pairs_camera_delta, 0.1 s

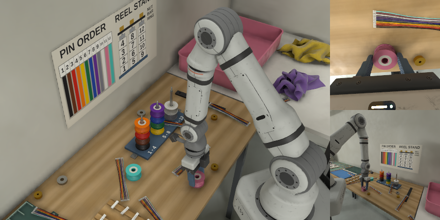R 111 234 1378, 9 79 61, 54 -55 63, 55. Base. Camera 1896, 1 -75 -66

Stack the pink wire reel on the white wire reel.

position x=+0 y=-13 z=-8 rotation rx=+0.0 ry=-0.1 rz=+0.0 grip=-4 | base forward=+0 left=+0 turn_left=+0.0
